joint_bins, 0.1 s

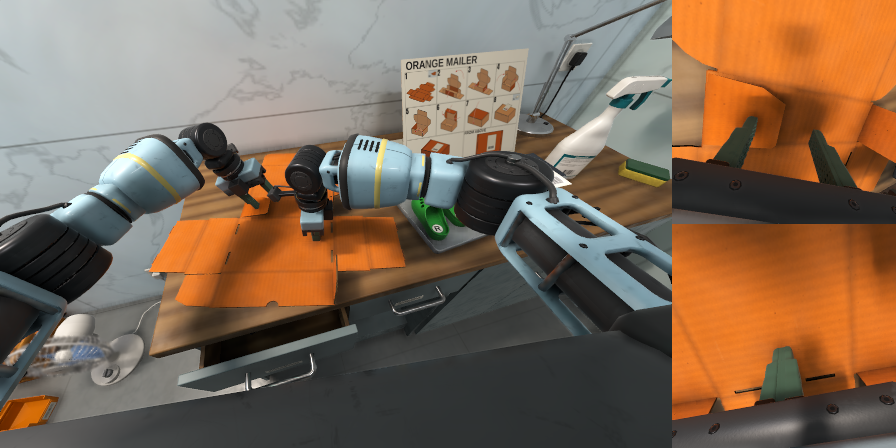R joints 106 9 -94 76 83 -84 -17, 533 -9 15, 0 -1 -100, 100 -10 0, 0. L joints 99 19 -72 52 91 -77 22, 660 123 39, 4 -41 -91, -11 -91 40, 62. Torso joints 430. Base. Head -8 50. Camera 177 -11 482, 64 -9 -77, -14 -99 0

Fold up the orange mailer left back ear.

128 128 128 128 128 128 128 0 131 127 128 124 128 123 127 143 128 128 128 128 128 128
